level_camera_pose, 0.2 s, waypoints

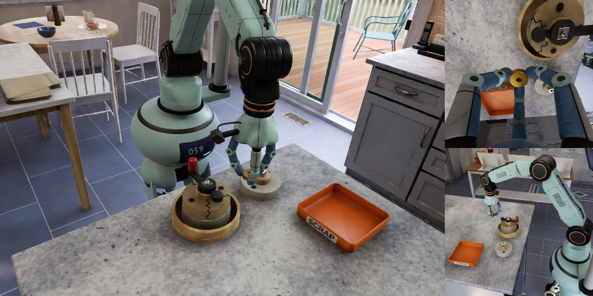R 81 437 594, -1 100 1, -1 -1 100, 24, tips 0 -21 146, 19 9 146, -15 10 146. Base. Camera 617, 3 53 84, 100 -5 0
R520609398499600501499499600024t500500500i500500500m500500500 B500500500

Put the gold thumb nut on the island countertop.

R532611393500600500496500600009t500510496i486492493m510493494
